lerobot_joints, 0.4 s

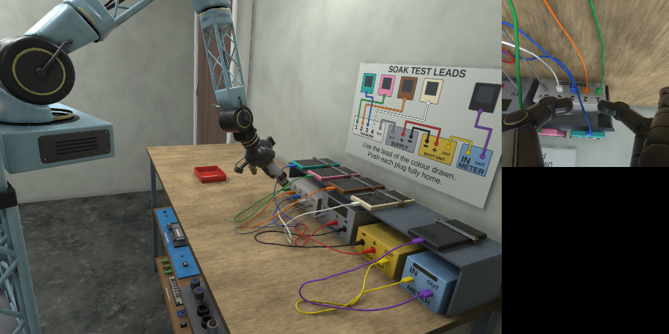R joints 2 46 -16 125 -7 -28 -71, 705 -204 99, 57 -24 -78, 37 93 -1, 39, tips 0 -32 158, 30 124 157, 0 30 160, -30 123 159. Torso joints 621. Base. Camera -140 -821 489, 71 63 -32, 68 -73 7
{"j1.pos": 2.0, "j2.pos": 46.4, "j3.pos": -15.9, "j4.pos": 125.1, "j5.pos": -6.8, "j6.pos": -28.3, "j7.pos": -70.8, "grip.pos": 26, "thumb_x.pos": 0.0, "thumb_y.pos": -32.3, "thumb_z.pos": 157.7, "index_x.pos": 30.3, "index_y.pos": 124.2, "index_z.pos": 157.2, "middle_x.pos": 0.0, "middle_y.pos": 30.2, "middle_z.pos": 159.9, "ring_x.pos": -30.3, "ring_y.pos": 122.7, "ring_z.pos": 158.9, "t1.pos": 620.8, "forward.pos": 0.0, "left.pos": 0.0, "turn_left.pos": 0.0}

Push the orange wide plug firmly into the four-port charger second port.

{"j1.pos": 5.8, "j2.pos": 36.9, "j3.pos": -11.9, "j4.pos": 125.5, "j5.pos": -11.6, "j6.pos": -11.7, "j7.pos": -69.4, "grip.pos": 26, "thumb_x.pos": 0.0, "thumb_y.pos": -33.2, "thumb_z.pos": 157.8, "index_x.pos": 30.3, "index_y.pos": 124.3, "index_z.pos": 157.1, "middle_x.pos": 0.0, "middle_y.pos": 30.1, "middle_z.pos": 159.8, "ring_x.pos": -30.3, "ring_y.pos": 125.2, "ring_z.pos": 156.4, "t1.pos": 621.2, "forward.pos": 0.1, "left.pos": 0.0, "turn_left.pos": 0.0}
